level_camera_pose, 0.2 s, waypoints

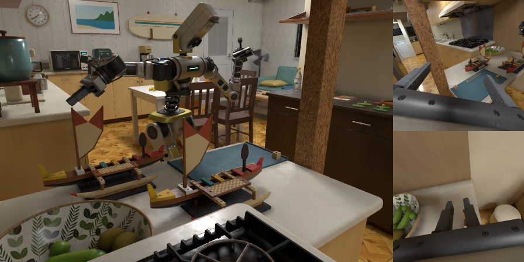R -440 189 980, -67 56 -49, -59 0 81, 22. L 282 65 1700, 0 7 -100, -92 38 3, 110. Base. Camera 1276, 0 29 96, 100 0 0
R390547495433556451441500581022 L571516675500507400408538503110 B500500500

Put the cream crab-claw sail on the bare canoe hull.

R390546492438552441431500572022
